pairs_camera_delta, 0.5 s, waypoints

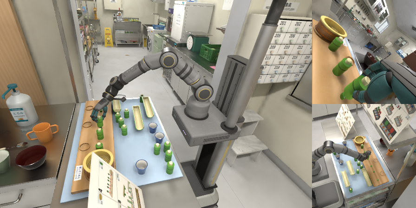R -304 83 871, -20 91 37, -59 19 -78, 26, tips 12 19 104, 18 59 105, 4 57 105. Base. Camera 651, 6 -84 -54

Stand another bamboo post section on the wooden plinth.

position x=+0 y=+14 z=+9 rotation rx=-0.5 ry=+0.0 rz=+0.0 grip=-15 thumb thumb_x=+1 thumb_y=+12 thumb_z=-3 index index_x=-1 index_y=-8 index_z=-2 middle middle_x=+0 middle_y=-3 middle_z=-1 | base forward=+0 left=+0 turn_left=+0.0
